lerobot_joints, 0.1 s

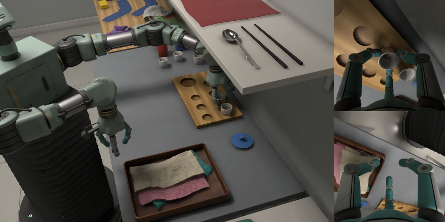R joints 105 4 -94 89 -109 105 90, 461 60 114, 0 0 -100, -76 64 0, 50, tips 0 -33 147, 29 16 146, -29 17 146. L joints 96 60 -98 62 -123 99 12, 560 563 46, 11 10 -99, 76 63 15, 39, tips 0 25 146, 25 -14 146, -24 -14 146. Torso joints 242. Base. Camera 1114 -368 899, -52 55 -65, 76 64 -6
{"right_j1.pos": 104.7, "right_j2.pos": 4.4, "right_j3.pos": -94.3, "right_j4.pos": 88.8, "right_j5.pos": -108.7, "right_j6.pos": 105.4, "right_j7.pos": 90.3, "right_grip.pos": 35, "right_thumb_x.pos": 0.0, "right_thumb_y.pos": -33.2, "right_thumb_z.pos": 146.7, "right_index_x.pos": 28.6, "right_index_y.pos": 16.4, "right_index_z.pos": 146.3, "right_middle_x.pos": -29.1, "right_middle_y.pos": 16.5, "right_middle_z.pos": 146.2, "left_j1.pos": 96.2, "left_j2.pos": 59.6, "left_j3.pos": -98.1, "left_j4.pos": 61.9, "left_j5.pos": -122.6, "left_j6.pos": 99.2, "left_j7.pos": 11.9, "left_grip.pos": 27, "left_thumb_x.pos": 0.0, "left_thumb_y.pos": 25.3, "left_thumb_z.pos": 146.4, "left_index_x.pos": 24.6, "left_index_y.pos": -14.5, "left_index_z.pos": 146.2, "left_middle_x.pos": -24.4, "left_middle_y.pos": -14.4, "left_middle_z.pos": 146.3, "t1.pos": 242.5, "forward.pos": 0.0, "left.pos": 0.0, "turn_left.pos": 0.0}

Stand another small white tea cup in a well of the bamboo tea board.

{"right_j1.pos": 104.7, "right_j2.pos": 4.4, "right_j3.pos": -94.4, "right_j4.pos": 88.8, "right_j5.pos": -108.7, "right_j6.pos": 105.4, "right_j7.pos": 90.3, "right_grip.pos": 36, "right_thumb_x.pos": 0.0, "right_thumb_y.pos": -33.3, "right_thumb_z.pos": 146.2, "right_index_x.pos": 28.3, "right_index_y.pos": 16.4, "right_index_z.pos": 146.3, "right_middle_x.pos": -29.0, "right_middle_y.pos": 16.5, "right_middle_z.pos": 146.2, "left_j1.pos": 96.4, "left_j2.pos": 59.7, "left_j3.pos": -98.2, "left_j4.pos": 62.1, "left_j5.pos": -122.6, "left_j6.pos": 99.3, "left_j7.pos": 11.9, "left_grip.pos": 17, "left_thumb_x.pos": 0.0, "left_thumb_y.pos": 24.3, "left_thumb_z.pos": 146.4, "left_index_x.pos": 23.6, "left_index_y.pos": -14.5, "left_index_z.pos": 146.2, "left_middle_x.pos": -23.4, "left_middle_y.pos": -14.4, "left_middle_z.pos": 146.3, "t1.pos": 242.5, "forward.pos": 0.0, "left.pos": 0.0, "turn_left.pos": 0.0}
